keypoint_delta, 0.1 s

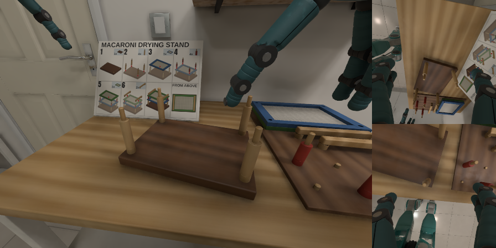R 132 50 163, -1 98 21, 100 0 3, 126, tips 0 -75 146, 12 74 146, -12 74 147. L -281 -12 292, 24 97 -1, 2 0 100, 126, tips 0 75 145, 12 -74 147, -12 -74 147. Base. Head 7 29. Camera 241, 0 48 87, 100 0 0

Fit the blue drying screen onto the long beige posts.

R503491498500500500500500500t500499500i500500500m500500500 L500500500 B500500500 E499499
